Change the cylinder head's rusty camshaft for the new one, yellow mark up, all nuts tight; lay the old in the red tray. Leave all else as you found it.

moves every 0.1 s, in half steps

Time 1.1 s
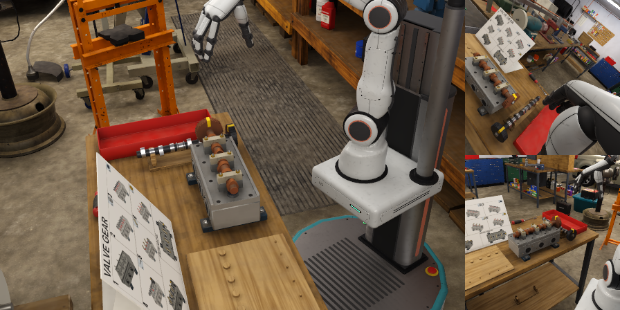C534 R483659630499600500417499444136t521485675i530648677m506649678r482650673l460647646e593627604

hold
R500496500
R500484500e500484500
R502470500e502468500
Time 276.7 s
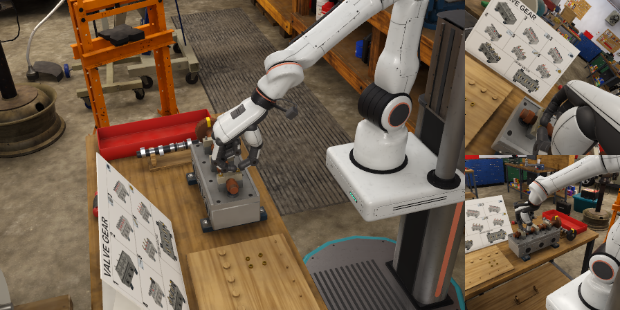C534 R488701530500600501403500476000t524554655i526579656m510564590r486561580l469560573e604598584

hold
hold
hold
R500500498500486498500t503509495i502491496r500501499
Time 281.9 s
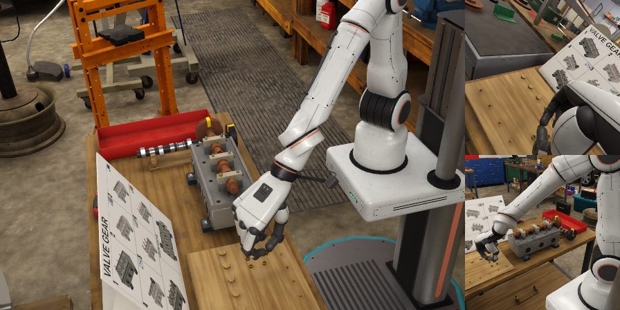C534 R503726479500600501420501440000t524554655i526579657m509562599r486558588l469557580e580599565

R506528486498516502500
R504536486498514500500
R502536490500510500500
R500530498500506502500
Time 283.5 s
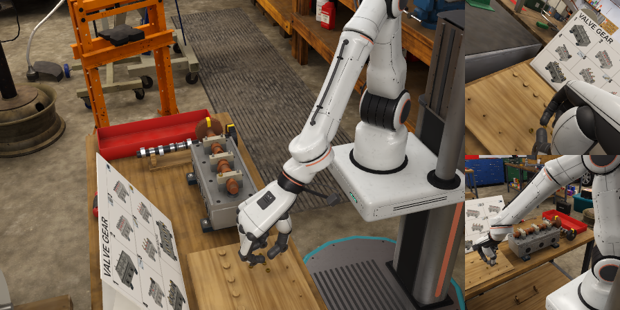C534 R503728478499600500408500460000t524551655i526582657m509561601r486558590l469556581e579600560

R484440540500564498500m500500503r500500503l500500502
R482438544500574498500m500500503r500500503l501500502
R480440542502576500500m500500503
R478440542504576500500r500499502
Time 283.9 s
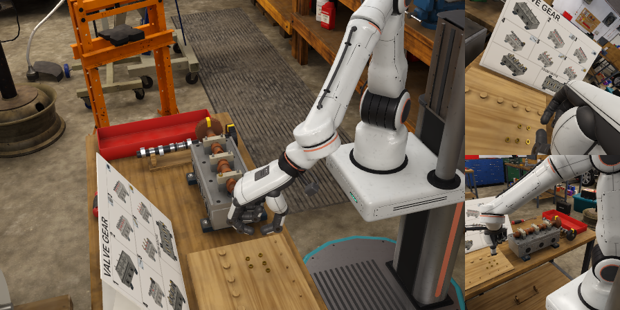C534 R499715487500600499401500514001t524549655i525584657m509561604r486557593l470556584e582599563

R480440542504576500500l501499501
R480438544504576498500
R478438544504578498500
R476440544504580498500
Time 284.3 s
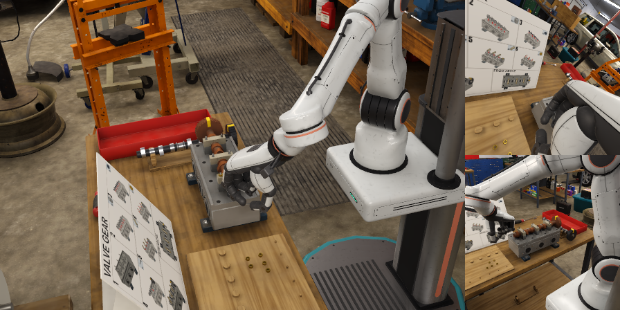C534 R494702496500600498425501566001t524549655i525584657m509561605r486557594l470555584e579600559

R478446542504582498500
R478462542504588498500
R480480540504594498500
R480494538502598498500
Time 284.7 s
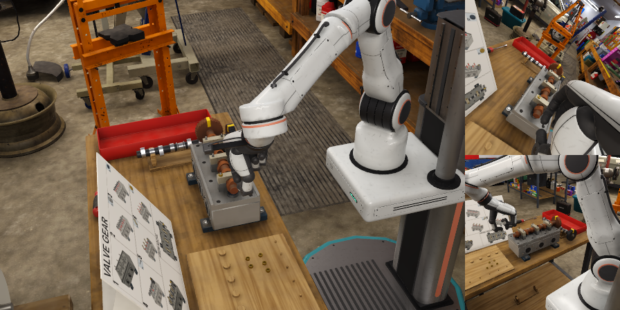C534 R490694504501600498483502599001t524549655i525584657m509561605r486557594l470555584e569605550

R478500538502602498500
R478502538502602498500
R478504538502602498500
R478502540500602498500
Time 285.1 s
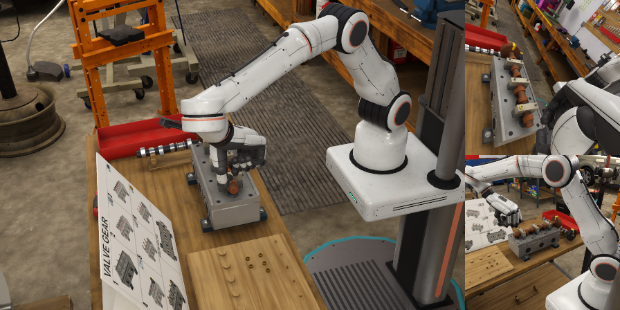C534 R485694512500600499557501582001t524549655i525584657m509561605r486557594l470555584e553614545

R478502540500602498500
R478500540500602498500
R478500540500600500500
R480500540500596500500
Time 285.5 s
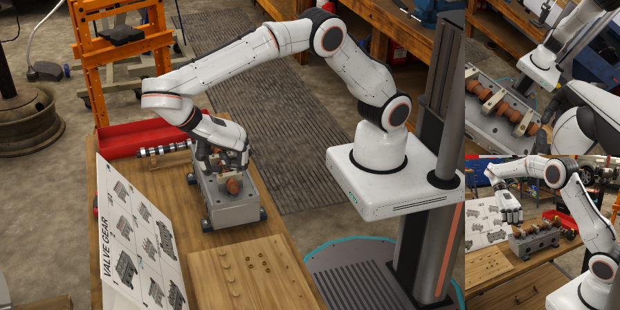C534 R481695518500600500596500528001t524549655i525584657m509561605r486557594l470555584e541618552

R480502538498590500500
R484516530496570500500
R490530522496548502500
R496532512498526502500
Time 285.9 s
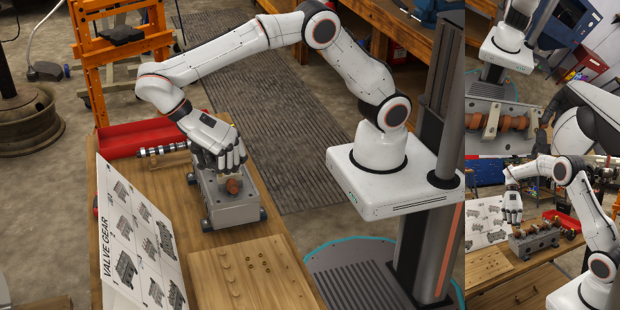C534 R477699525500600500596500473001t524549655i525584657m509561605r486557594l470555584e540617561

R500526506
R502514504
R502504502
hold
hold
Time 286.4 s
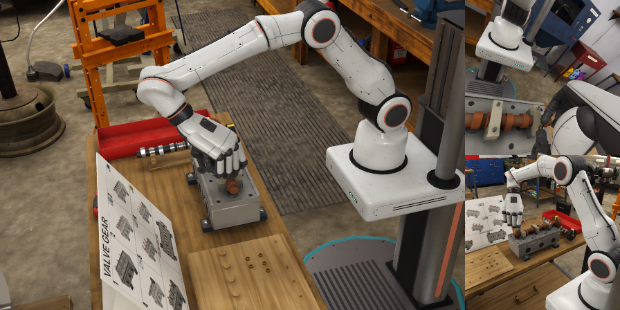C534 R477702525500600499596500471001t524549655i525584657m509561605r486557594l470555584e540617561

Rt500503500i500497500
Rt500505500i501494500
R502498502500498500500t500505500
Rt500504500i501494500
R502498502500496500500t500499499i500498499
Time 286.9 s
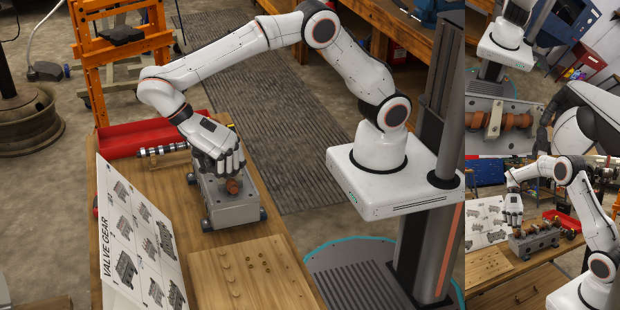C534 R477702525500600499596500472000t524554655i526579658m509561605r486557594l470555584e540617561

R502498500500490500500t501503497i501496497m500500499r500501499l500500499
R502500500500460500500t501507495i501493495m500500496r500500496l500500497
R504500502500428500500m500500495l501500496
R504500502500412500500t501508497i501492496m500500495r500500496l501501496
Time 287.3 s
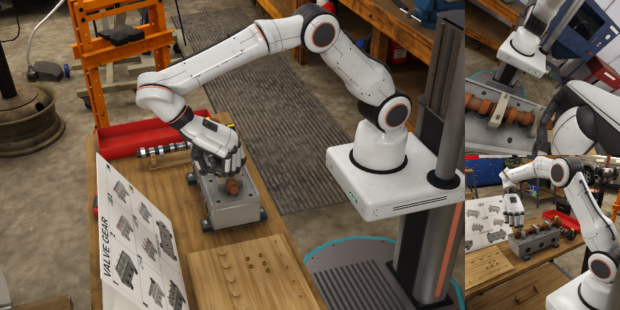C534 R477702525500600498600500502000t524553654i526578657m509561601r486557591l470555582e539618558

R504500502502406500500t501509497m500500495r500500496l501501496
R504500502502400500500t501509496i502491495m500500496r500500496
R504500502504396500500t501510496i502490495m500500496r500501496l501501497
R504502502504392500500t501510495i502489494m500500496r500501496l500501497
